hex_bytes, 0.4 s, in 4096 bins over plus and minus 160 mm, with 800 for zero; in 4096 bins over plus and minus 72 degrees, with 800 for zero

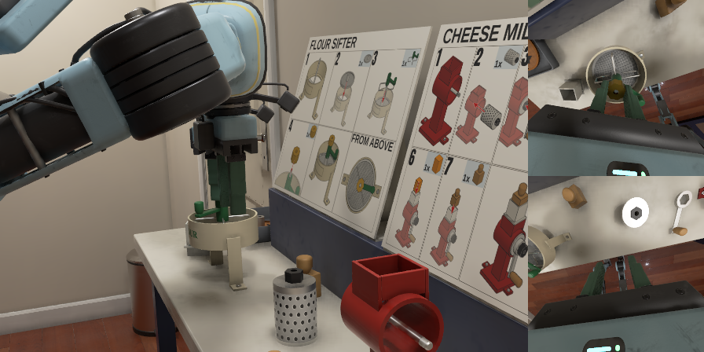R -53 201 885, 0 100 1, 32 1 -95, 42. L -87 235 1124, 0 100 1, -29 1 -96, 27. Base. Camera 388, -1 19 98, 100 5 0

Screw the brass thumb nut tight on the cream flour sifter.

8008008008008008009D5800800800800802948FFF800800800
